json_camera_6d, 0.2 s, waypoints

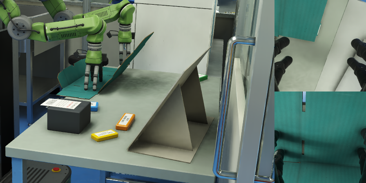R -191 -37 1933, -5 96 28, 10 -28 96, 126, tips 19 -74 147, 18 74 147, -18 74 147, -18 -74 147. L -65 -171 2247, -3 90 43, -4 -43 90, 99, tips 18 58 146, 18 -58 147, -18 -58 147, -18 58 146. Base. Camera 1342, 6 -96 -29
{"right": {"position": [-0.191, -0.037, 1.933], "rotation": [-0.994, -0.079, 0.079, 0.098, -0.277, 0.956], "gripper": 0.126, "thumb": [0.019, -0.074, 0.147], "index": [0.018, 0.074, 0.147], "middle": [-0.018, 0.074, 0.147], "ring": [-0.018, -0.074, 0.147]}, "left": {"position": [-0.065, -0.171, 2.247], "rotation": [-0.999, -0.007, -0.051, -0.043, -0.429, 0.902], "gripper": 0.099, "thumb": [0.018, 0.058, 0.146], "index": [0.018, -0.058, 0.147], "middle": [-0.018, -0.058, 0.147], "ring": [-0.018, 0.058, 0.146]}, "base": [0.000, 0.000, 0.000]}

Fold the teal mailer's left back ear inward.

{"right": {"position": [-0.194, -0.028, 1.934], "rotation": [-0.994, -0.081, 0.068, 0.088, -0.279, 0.956], "gripper": 0.116, "thumb": [0.018, -0.072, 0.148], "index": [0.018, 0.071, 0.148], "middle": [-0.018, 0.074, 0.147], "ring": [-0.018, -0.072, 0.148]}, "left": {"position": [-0.020, -0.154, 2.241], "rotation": [-0.985, 0.003, -0.174, -0.159, -0.423, 0.892], "gripper": 0.100, "thumb": [0.018, 0.057, 0.146], "index": [0.018, -0.058, 0.146], "middle": [-0.018, -0.058, 0.147], "ring": [-0.018, 0.058, 0.146]}, "base": [0.000, 0.000, 0.000]}
